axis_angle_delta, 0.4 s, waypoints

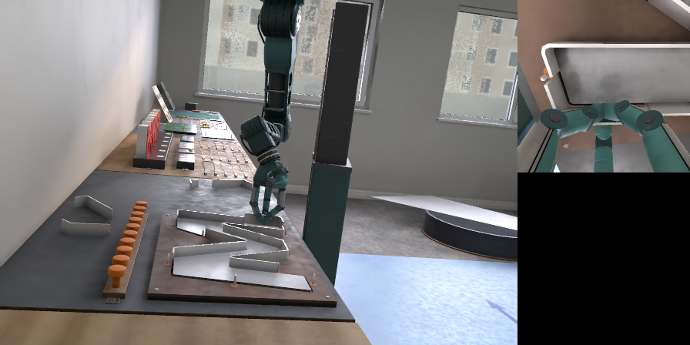R 48 174 45, 4 -1 -100, 90 -43 4, 0, tips 0 -6 151, 5 3 152, -9 5 152. Base. Camera -44 1504 422, 9 -98 -19, -99 -11 11

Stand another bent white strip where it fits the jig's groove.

position: 0.2 0.3 -0.7; rotation: 0.15 0.64 -0.76 0.2; gripper: 5.1; thumb: 0.0 3.1 -2.5; index: -3.9 -2.3 -4.5; middle: 4.0 -2.3 -4.2
base: 0.0 0.0 0.0
